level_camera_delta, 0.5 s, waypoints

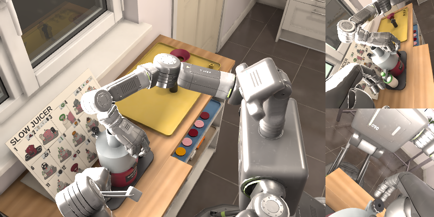R -87 934 677, 1 100 0, 92 -1 -38, 34, tips 15 22 124, 24 71 125, 6 71 125, -10 41 66, -21 39 59. L -146 804 429, 0 100 1, 7 0 -100, 32, tips 15 -23 124, 24 -70 125, 6 -70 125, -10 -40 66, -22 -39 59. Base. Camera 1957, 0 74 68, 100 0 0

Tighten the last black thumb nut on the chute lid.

R500500499500500500471t501520496i498485498m500486497r500500498l500501498 L500500499500500500501t500500500i500500500r500500500l501500499 B500500500
